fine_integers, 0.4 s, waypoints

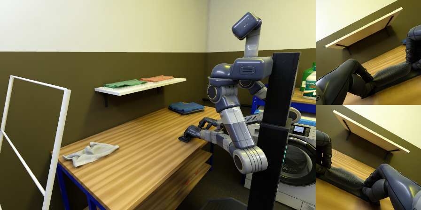R 336 -101 837, 63 21 -74, 77 -6 64, 2, tips 17 33 124, 21 51 126, 1 51 127, -13 48 122, -28 49 109. L 340 45 837, 63 -23 -74, -77 -5 -64, 1, tips 17 -33 124, 21 -49 125, 5 -48 126, -13 -48 122, -28 -49 109. Base. Camera -195 950 1354, 64 -72 -28, -75 -66 -3
33627,-10122,83738,18693,19018,9123,225,1688,3336,12435,2093,5068,12575,133,5054,12696,-1257,4764,12210,-2797,4888,10886,34005,4534,83725,-18570,19178,-9272,87,1690,-3260,12404,2125,-4909,12524,458,-4785,12554,-1267,-4762,12186,-2797,-4945,10883,0,0,0

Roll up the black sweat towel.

31988,-9979,84316,19205,19764,8422,7449,1498,32,12396,2111,8978,12591,397,9149,12519,-1281,8684,12278,-2938,8875,10976,32352,4500,84249,-19111,19970,-8477,7340,1502,-110,12416,2035,-9186,12544,397,-8783,12591,-1317,-8747,12285,-2920,-8916,10917,4,0,0
